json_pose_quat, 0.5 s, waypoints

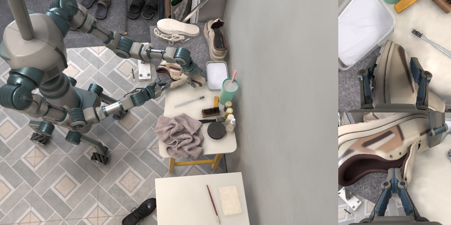R 582 206 31, 51 78 -35, 83 -55 -2, 0. L 720 253 60, 41 3 -91, -35 -92 -18, 64. Base. Camera 836 -577 1631, -12 36 -93, 95 31 0
{"right": {"position": [0.582, 0.206, 0.031], "rotation": [0.275, -0.728, -0.383, -0.498], "gripper": 0.000}, "left": {"position": [0.720, 0.253, 0.060], "rotation": [0.054, -0.959, 0.193, -0.202], "gripper": 0.064}, "base": [0.000, 0.000, 0.000]}

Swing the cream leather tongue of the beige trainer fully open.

{"right": {"position": [0.632, 0.162, 0.035], "rotation": [0.244, -0.756, -0.454, -0.403]}, "left": {"rotation": [0.055, -0.959, 0.193, -0.201], "gripper": 0.054}}
